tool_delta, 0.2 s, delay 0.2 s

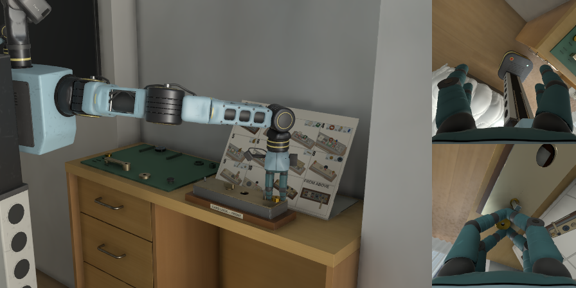R 166 540 1377, 0 100 0, 18 0 98, 0, tips 19 -1 127, 19 6 132, -19 7 132, -19 -1 129. L -718 356 1912, 0 100 0, 100 0 -8, 112, tips 19 66 131, 19 -66 131, -19 -66 131, -19 66 131. Base. Camera 613, 0 27 96, 100 0 0

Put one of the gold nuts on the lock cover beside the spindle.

R501499492500500594503t500488504i500507499m500505500r500489503 L500500500500500500500 B500500500
